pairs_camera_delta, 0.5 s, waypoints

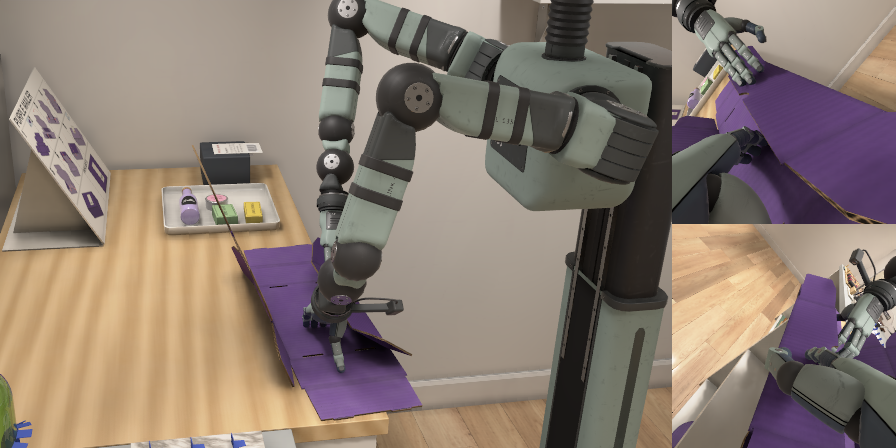R 5 93 1614, -5 92 39, 4 39 -92, 48, tips 50 67 70, 22 120 81, 4 133 80, -8 127 74. L -10 204 1396, -4 92 38, 24 38 -89, 81, tips 13 31 89, 18 -110 89, 3 -111 90, -11 -111 88. Base. Camera 1530, 3 -92 -39

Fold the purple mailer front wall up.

R: position x=-5 y=+9 z=+9 rotation rx=+4.9 ry=+2.6 rz=-0.4 grip=-3 thumb thumb_x=+0 thumb_y=+1 thumb_z=+1 index index_x=+0 index_y=+0 index_z=+0 middle middle_x=-8 middle_y=-2 middle_z=+2 ring ring_x=-10 ring_y=-9 ring_z=+11 | L: position x=+3 y=+9 z=+1 rotation rx=-2.5 ry=+1.3 rz=-1.2 thumb thumb_x=+0 thumb_y=+0 thumb_z=+0 index index_x=+0 index_y=+0 index_z=+0 middle middle_x=+6 middle_y=+13 middle_z=+6 ring ring_x=+0 ring_y=+0 ring_z=+0 | base forward=+0 left=+0 turn_left=+0.0
